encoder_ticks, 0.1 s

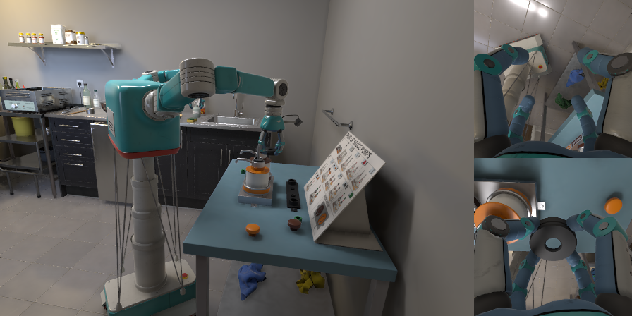R joints 83 114 -86 108 -74 83 2, 323 -558 241, 0 -1 -100, -99 -13 0, 41, tips 0 -27 122, 27 0 122, 0 28 122, -28 0 122. L joints 78 82 -60 102 -78 99 68, 435 385 282, 0 1 -100, 88 48 0, 70, tips 0 42 123, 41 0 123, 0 -41 123, -42 0 123. Torso joints 510. Base. Camera -279 -1303 500, 50 81 -29, 86 -52 4
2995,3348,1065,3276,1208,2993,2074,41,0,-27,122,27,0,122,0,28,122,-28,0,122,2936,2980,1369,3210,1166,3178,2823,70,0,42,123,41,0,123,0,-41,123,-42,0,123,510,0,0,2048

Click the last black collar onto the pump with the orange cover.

3025,3310,1119,3313,1226,3050,2168,27,0,10,95,-21,0,80,0,-21,80,20,0,81,2936,2980,1369,3210,1166,3178,2823,70,0,41,123,41,0,123,0,-42,123,-42,0,123,510,0,0,2048
